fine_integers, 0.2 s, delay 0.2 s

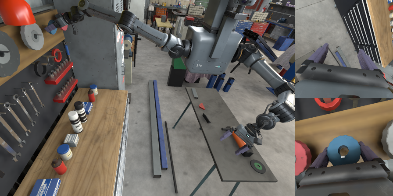R -75 -1073 702, 0 -89 -45, 100 0 0, 90. L 550 31 342, 9 -48 -87, -60 -72 34, 94. Base. Camera 957 -487 989, -77 8 -64, 3 100 9
-7502,-107302,70188,15472,15419,-9528,9007,54972,3077,34196,25399,-8238,3410,9400,0,0,0

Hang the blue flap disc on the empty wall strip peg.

-7572,-106012,70841,15465,15416,-9537,9400,54981,3065,34234,25396,-8239,3411,9400,4,0,1
